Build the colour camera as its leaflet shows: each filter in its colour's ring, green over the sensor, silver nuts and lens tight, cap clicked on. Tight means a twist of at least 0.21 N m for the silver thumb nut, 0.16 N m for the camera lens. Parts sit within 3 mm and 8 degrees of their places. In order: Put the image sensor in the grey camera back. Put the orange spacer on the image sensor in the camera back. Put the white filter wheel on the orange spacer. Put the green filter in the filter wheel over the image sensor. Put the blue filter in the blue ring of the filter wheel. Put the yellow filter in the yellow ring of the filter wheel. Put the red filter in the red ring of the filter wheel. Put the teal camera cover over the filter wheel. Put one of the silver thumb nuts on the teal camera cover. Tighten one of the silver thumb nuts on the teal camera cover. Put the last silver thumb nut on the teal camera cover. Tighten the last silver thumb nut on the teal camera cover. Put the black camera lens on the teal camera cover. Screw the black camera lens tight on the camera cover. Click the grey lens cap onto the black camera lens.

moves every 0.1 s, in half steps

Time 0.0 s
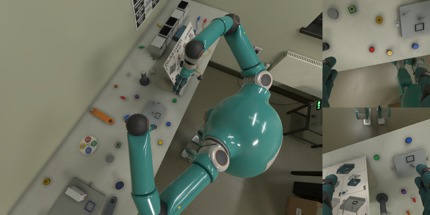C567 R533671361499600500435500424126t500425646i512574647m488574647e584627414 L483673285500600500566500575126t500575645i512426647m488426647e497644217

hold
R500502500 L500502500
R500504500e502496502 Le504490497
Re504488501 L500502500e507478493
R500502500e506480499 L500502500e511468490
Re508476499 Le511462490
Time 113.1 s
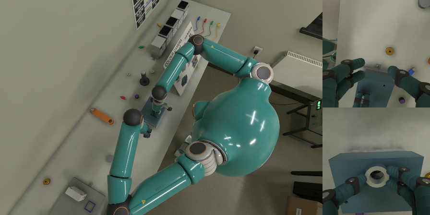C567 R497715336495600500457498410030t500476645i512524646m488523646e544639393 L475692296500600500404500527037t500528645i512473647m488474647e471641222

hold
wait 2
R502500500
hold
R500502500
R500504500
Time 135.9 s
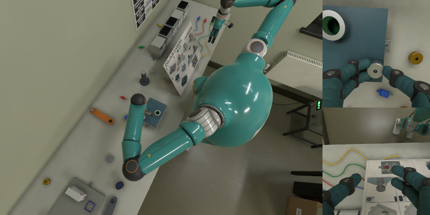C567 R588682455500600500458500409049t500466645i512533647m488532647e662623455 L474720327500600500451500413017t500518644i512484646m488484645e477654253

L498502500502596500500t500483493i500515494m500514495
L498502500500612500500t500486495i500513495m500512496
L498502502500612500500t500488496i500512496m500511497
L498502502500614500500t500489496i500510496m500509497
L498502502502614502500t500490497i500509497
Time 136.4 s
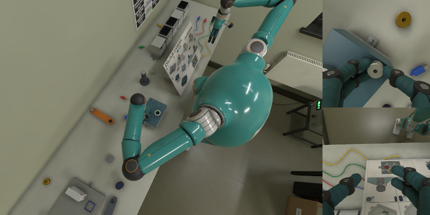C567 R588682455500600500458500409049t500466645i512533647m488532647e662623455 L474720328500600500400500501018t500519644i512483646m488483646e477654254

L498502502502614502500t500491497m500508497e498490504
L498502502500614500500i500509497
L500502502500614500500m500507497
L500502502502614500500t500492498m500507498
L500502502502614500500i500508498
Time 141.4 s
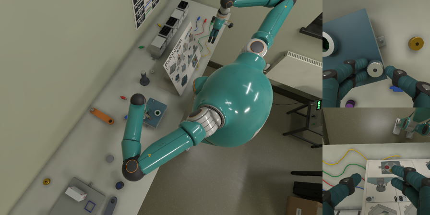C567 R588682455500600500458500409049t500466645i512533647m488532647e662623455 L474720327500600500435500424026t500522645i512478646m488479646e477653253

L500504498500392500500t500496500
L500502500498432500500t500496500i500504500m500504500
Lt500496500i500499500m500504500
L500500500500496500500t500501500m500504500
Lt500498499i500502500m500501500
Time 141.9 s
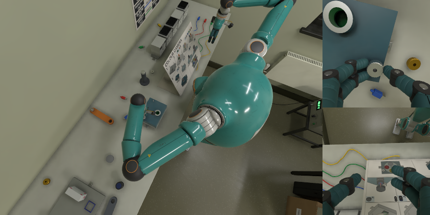C567 R588682455500600500458500409049t500466645i512533647m488532647e662623455 L474720327500600500471500404022t500520646i512479646m488482647e477654253

Lt500494498i500506499m500503499
L500502500500510500500t500494498i500505499
L500502500500550500500t500494498
L500500500500594500500t500493498i500505499m500504499
L500500502500612500500i500506498m500505498
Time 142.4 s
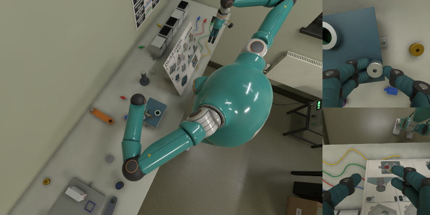C567 R588682455500600500458500409049t500466645i512533647m488532647e662623455 L474720327500600500430500429020t500518645i512481647m488482646e477654253

L500500502500616500500t500493498
L500500502502618500500t500491497i500507498m500506498
L500500500502618500500i500507498m500507498
L500500500500616500500t500490497i500508498
L500500500500616500500t500489496e497492506
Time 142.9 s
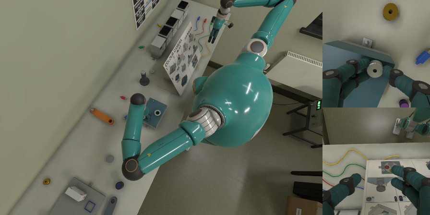C567 R588682455500600500458500409049t500466645i512533647m488532647e662623455 L474720328500600500405500532019t500518645i512481646m488483646e477653254

L500500500500618500500
L500500500502618500500
L500500500502616500500
L500500500500616502500
L500500500500618502500
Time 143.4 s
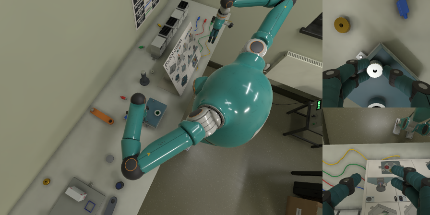C567 R588682455500600500458500409049t500466645i512533647m488532647e662624455 L475720328500600500487500599019t500518645i512481647m488482646e476652254

L500500498502618500500
L500500498502616500500
L500500498500616502500
L500500498500618502500
L498500498502618500500
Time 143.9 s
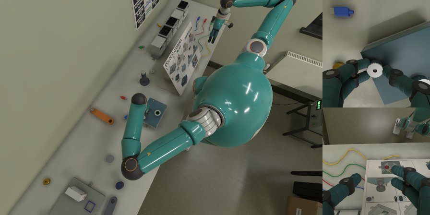C567 R588682455500600500458500409049t500466645i512533647m488532647e662624455 L475720328500600500584500555019t500518645i512482647m488483646e476652254

L498500498502618500500
L498500498500616500500
L498500500500616500500e498490502
L498500500502616500500
L498500500502618500500
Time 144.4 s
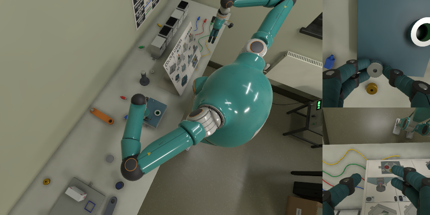C567 R588682455500600500458500409049t500466645i512533647m488532647e662623455 L475720327500600500586500449019t500518645i512482647m488483646e477650254

L498500500502618500500t500492497i500506498m500506498
L498500500500616500500t500497499i500502499m500502499
L498500500500608500500t500501500i500499500m500499500
L500500500500568500500t500502500i500498500m500498500
L500500500500524500500t500503500i500497500m500496500
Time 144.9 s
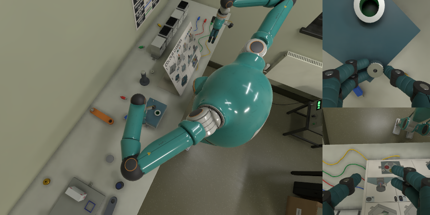C567 R588682455500600500458500409049t500466645i512533647m488532647e662623455 L475720327500600500518500402023t500521646i512480647m488481646e477649254

Lt500503500i500497500m500496500
hold
L500500500500492500500t500502500
L500498500500450500500
L502498500500406500500
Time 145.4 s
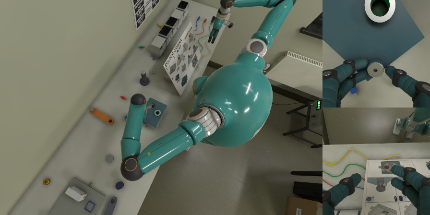C567 R588682455500600500458500409049t500466645i512533647m488532647e662623455 L475720327500600500543500410029t500524646i512477647m488478646e477649254

L502498500500388500500
L502498502500384500500
L500500502498382500500
L500502502498382500500
L500500502500384500500e498496504
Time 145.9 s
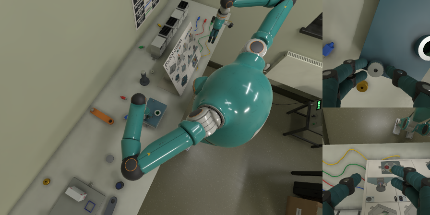C567 R588682455500600500458500409049t500466645i512533647m488532647e662623455 L475720327500600500600500498029t500524646i512477647m488478646e476651254

L500500502500384500500
L500500502500384500500
L498500502500384500500
L498500500500382500500
L498500500500382500500
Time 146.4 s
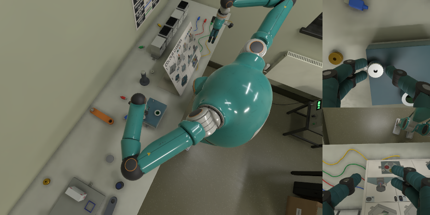C567 R588682455500600500458500409049t500466645i512533647m488532647e662624455 L475720328500600500545500589029t500524646i512477647m488478646e476651254

L498500502498384500500
L498500502498384498500
L498500500500384500500
L500500498500384500500
L500500498500382500500
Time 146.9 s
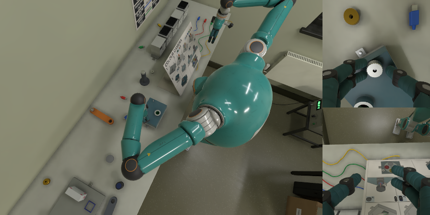C567 R588682455500600500458500409049t500466645i512533647m488532647e662624455 L474720328500600500440500580029t500524646i512477647m488478646e476652254

L498500498498382500500
L500500498498384498500e500496500
L500500498500384500500
L500500498498382500500
L500500498498384500500
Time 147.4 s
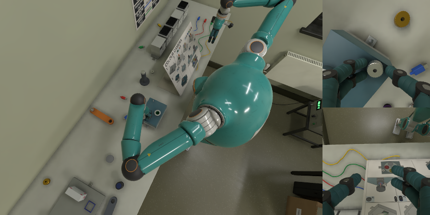C567 R588682455500600500458500409049t500466645i512533647m488532647e662623455 L474720327500600500402500481029t500524646i512477647m488478646e477652254

L500500498500384500500
L502500500500382500500t500496500i500505500m500504500
L502502500500382500500t500495500m500505500
L502504500500392500500t500495500i500505500
L502502500500434498500t500495500i500502500m500505500
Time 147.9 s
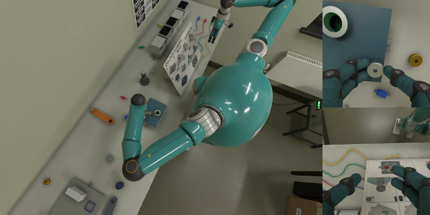C567 R588682455500600500458500409049t500466645i512533647m488532647e662623455 L474720327500600500466500406022t500520646i512481647m488481647e477654253

L500500500500476498500t500497499i500502499m500501499
L500500500500496500500t500494497i500505498m500504498
Lt500490496i500509497m500507497
L500500500500508500500t500489496
L498500500500550500500m500507498
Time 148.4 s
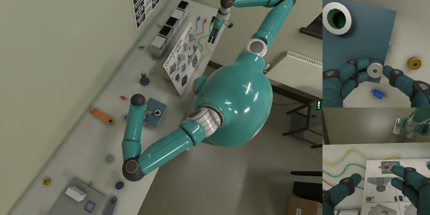C567 R588682455500600500458500409049t500466645i512533647m488532647e662624455 L474721327500600500464500407019t500518645i512482646m488482646e477654253

L498500500500594500500e498492502
L498500502500614500500i500509497
L498500502502616500500
L498500502502616500500
L500500502500618502500
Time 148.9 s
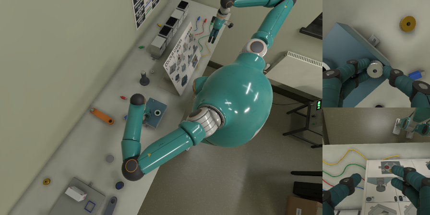C567 R588682455500600500458500409049t500466645i512533647m488532647e662623455 L474721328500600500401500488019t500518645i512482646m488482646e477653254

L500500502500618502500
L500500502502616500500
L500500502502616500500
L500500500500616500500
L500500500500618500500
